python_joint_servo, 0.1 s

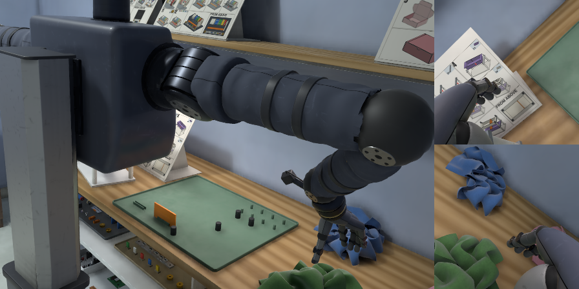R joints 51 95 -96 129 13 -42 88, 359 -403 152, 0 0 -100, 98 -20 0, 96, tips 15 -12 123, 21 106 124, 4 106 125, -13 107 122, -28 104 102. L joints 87 94 -108 115 71 -34 16, 441 424 222, 0 0 -100, -97 23 0, 96, tips 15 26 115, 21 -120 115, 4 -120 117, -12 -120 113, -28 -115 94. Torso joints 829. Base. Camera -450 -694 653, 74 60 -31, 65 -76 8
right.servo_j([0.896, 1.658, -1.673, 2.255, 0.230, -0.732, 1.528])
right.gripper.move(0.096)
right.move_thumb(0.015, -0.012, 0.123)
right.move_index(0.021, 0.106, 0.124)
right.move_middle(0.004, 0.106, 0.125)
right.move_ring(-0.013, 0.107, 0.122)
right.move_little(-0.028, 0.104, 0.102)
left.servo_j([1.512, 1.638, -1.886, 2.006, 1.232, -0.599, 0.274])
left.gripper.move(0.096)
left.move_thumb(0.015, 0.026, 0.115)
left.move_index(0.021, -0.120, 0.115)
left.move_middle(0.004, -0.120, 0.117)
left.move_ring(-0.012, -0.120, 0.113)
left.move_little(-0.028, -0.115, 0.094)
torso.move(0.829)
base.move(0.000, 0.000, 0.000)

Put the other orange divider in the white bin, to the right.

right.servo_j([0.896, 1.657, -1.673, 2.255, 0.231, -0.732, 1.528])
left.servo_j([1.459, 1.562, -1.910, 2.123, 0.904, -0.629, 0.668])
left.move_thumb(0.015, 0.026, 0.114)
left.move_index(0.021, -0.119, 0.116)
left.move_little(-0.028, -0.117, 0.092)
